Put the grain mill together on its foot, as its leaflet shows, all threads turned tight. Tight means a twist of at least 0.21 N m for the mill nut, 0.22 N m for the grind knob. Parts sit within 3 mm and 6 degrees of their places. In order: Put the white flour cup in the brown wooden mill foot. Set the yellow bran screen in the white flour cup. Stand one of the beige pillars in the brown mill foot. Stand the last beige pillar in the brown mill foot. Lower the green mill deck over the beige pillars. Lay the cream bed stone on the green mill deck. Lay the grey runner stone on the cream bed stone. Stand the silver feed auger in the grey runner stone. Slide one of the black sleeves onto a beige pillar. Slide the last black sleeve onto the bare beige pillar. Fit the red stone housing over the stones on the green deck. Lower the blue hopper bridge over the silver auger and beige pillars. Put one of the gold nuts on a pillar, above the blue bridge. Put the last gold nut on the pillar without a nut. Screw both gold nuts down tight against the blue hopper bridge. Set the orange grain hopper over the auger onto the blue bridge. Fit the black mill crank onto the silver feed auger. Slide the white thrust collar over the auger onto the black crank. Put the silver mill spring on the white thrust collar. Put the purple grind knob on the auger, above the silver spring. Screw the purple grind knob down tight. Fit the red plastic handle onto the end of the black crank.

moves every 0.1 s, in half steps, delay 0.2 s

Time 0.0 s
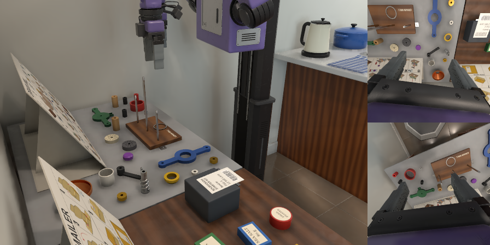C526 R474566580500600500537500407094e469478657 L477562487500600500537500407094e531466537

hold
B500500502
B500500507
B500500514
B500500523
B500500530
L503500497 B500500538
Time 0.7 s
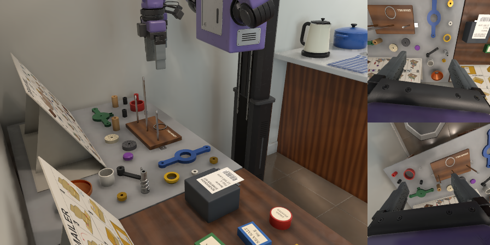C526 R474566578500600500538500408094e468478655 L479562486500600500538500408094e532466537

R501500497 B500500544
B500500551
B500500557
B500500563
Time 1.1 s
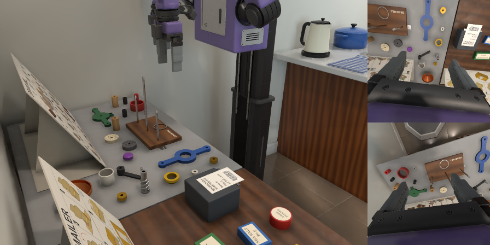C526 R477566570500600500547500412094e464478646 L492562479500600500547500412094e540466534

L503500501 B500500568
B500500573
R502500499 L503500501 B500500578
B500500582
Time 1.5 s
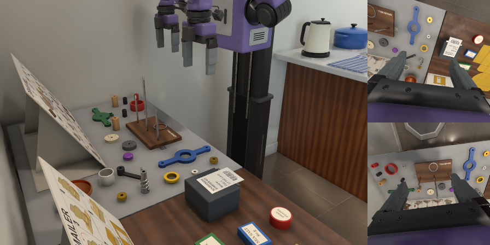C526 R485566557500600500561500421094e459478629 L514562469500600500561500421094e552466532

L502500499 B500500585
B500500587
B500500589
B500500591
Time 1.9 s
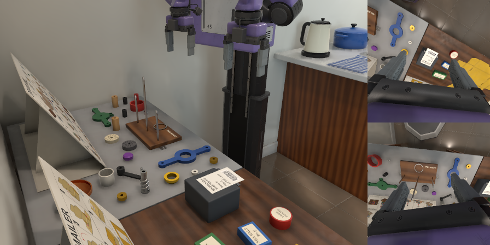C526 R498566541500600500577500437094e457478606 L547562463500600500578500437094e570466533

B500500592
B500500592
B500500592
L501498502 B500500591
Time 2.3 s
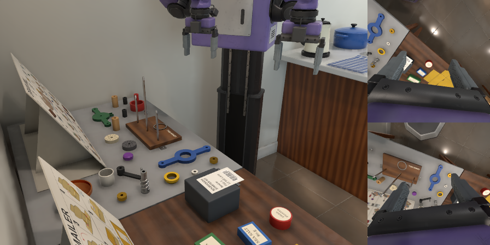C526 R517566528500600500591500458094e460478581 L583562464500600500591500458094e588466538

B500500589
B500500586
B500500583
B500500579
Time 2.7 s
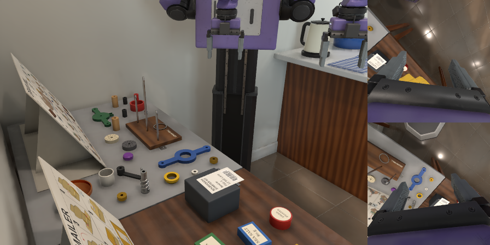C526 R538566520500600500598500482094e470478557 L619562475500600500598500482094e605466547

B500500575
B500500570
B500500565
L497500499 B500500559
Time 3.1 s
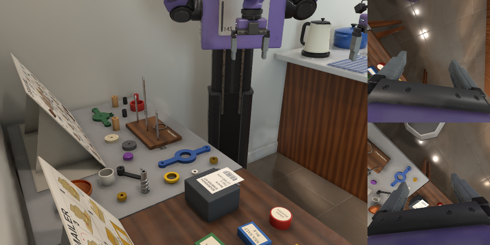C526 R558566518500600500600500504094e484478539 L647562492500600500600500505094e617466559

B500500553
B500500547
B500500540
B500500533
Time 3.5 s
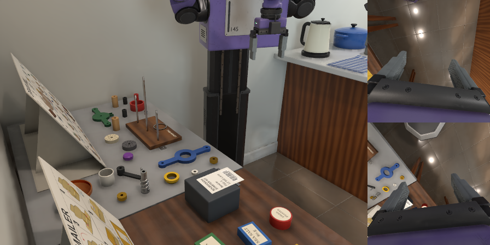C526 R573566519500600500598500521094e496478527 L665562508500600500598500521094e624466570

R498498501 B500500525
L497500499 B500500518
R496500500 L497500497 B500500510
B503500504
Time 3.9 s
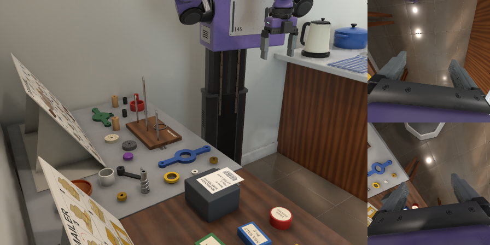C526 R582566521500600500595500531094e505478521 L674562519500600500595500531094e628466576

B511500500
B525500499
B540500499
B552500499
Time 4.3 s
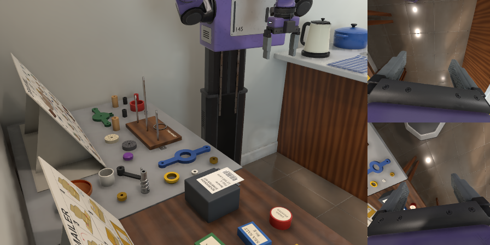C526 R583566521500600500595500532094e506478519 L676561520500600500595500533094e629466576

R505504487 B560500500
B565500500
B567500500
B565500500
